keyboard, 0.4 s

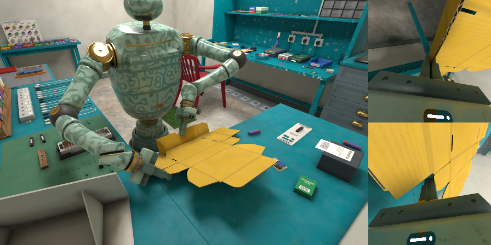R -61 531 496, 76 63 14, 38 -62 68, 0. L -15 545 776, -20 74 -64, 55 -46 -70, 3. Base. Camera 578, 0 53 85, 100 1 0

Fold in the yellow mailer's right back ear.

R> d11 f2 w2 i5 q1 j1 L> d3 r9 s5 i11 e1 j5 x3
